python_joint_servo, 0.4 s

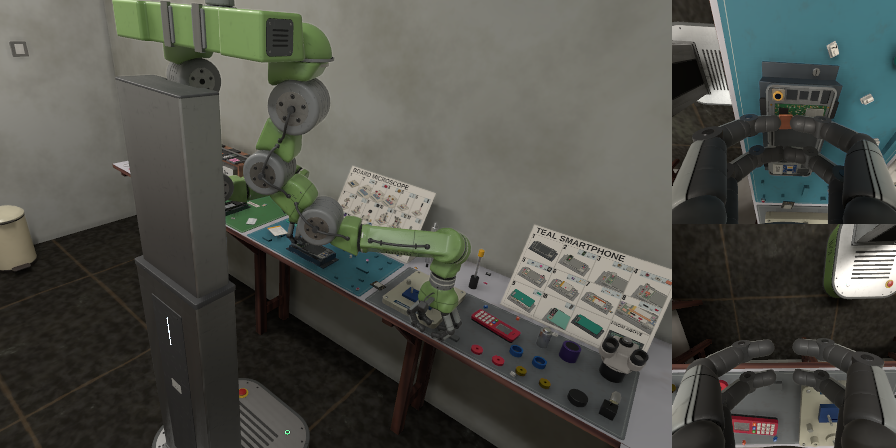R joints 63 -23 60 57 142 116 -12, 250 -527 99, 0 0 -100, -1 100 0, 18, tips 18 -17 131, 18 17 131, -18 17 130, -18 -17 130. L joints -12 -16 33 74 156 108 -21, 417 80 44, 1 -18 -98, 100 2 0, 8, tips 19 13 131, 18 -11 130, -18 -6 129, -18 6 129. Torso joints 848. Base. Camera -580 -834 807, 71 55 -45, 64 -77 7
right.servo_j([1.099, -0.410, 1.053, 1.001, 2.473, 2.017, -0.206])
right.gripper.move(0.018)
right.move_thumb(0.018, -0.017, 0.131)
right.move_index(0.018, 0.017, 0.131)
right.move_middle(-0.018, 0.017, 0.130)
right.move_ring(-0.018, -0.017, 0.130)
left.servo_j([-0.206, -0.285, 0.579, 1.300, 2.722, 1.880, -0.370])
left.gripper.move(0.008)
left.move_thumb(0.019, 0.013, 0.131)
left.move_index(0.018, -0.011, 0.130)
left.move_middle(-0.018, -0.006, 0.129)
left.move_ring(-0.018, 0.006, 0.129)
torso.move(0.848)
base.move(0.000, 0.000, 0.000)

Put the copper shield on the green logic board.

right.move_thumb(0.018, -0.017, 0.130)
right.move_index(0.018, 0.016, 0.130)
left.servo_j([-0.205, -0.280, 0.573, 1.293, 2.725, 1.872, -0.368])
left.gripper.move(0.000)
left.move_thumb(0.019, 0.009, 0.128)
left.move_index(0.018, -0.005, 0.126)
left.move_middle(-0.018, -0.003, 0.127)
left.move_ring(-0.018, 0.002, 0.127)
